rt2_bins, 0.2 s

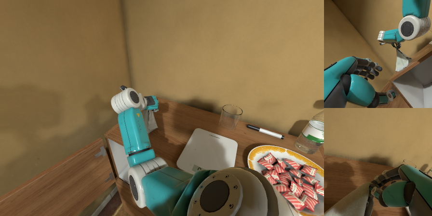R 358 -445 938, 39 -45 -80, -54 -82 20, 0, tips 9 31 79, 13 38 82, 3 39 82, -8 35 81, -18 36 72. L 290 -9 860, 8 -82 -56, -26 52 -81, 34, tips 10 -9 82, 14 -53 83, 2 -53 83, -8 -54 80, -18 -55 72. Head -60 33. Camera 92 -78 1224, 42 -73 -55, -87 -50 0

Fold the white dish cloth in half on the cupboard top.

0 124 123 125 119 148 160 255 128 128 128 128 128 128 128 128 128 128 128 128 128 128 128 128 128 128 128 128 128 116 128 128 128 128 128 128 128 128 128 128 128 128 128 128 128 128 128
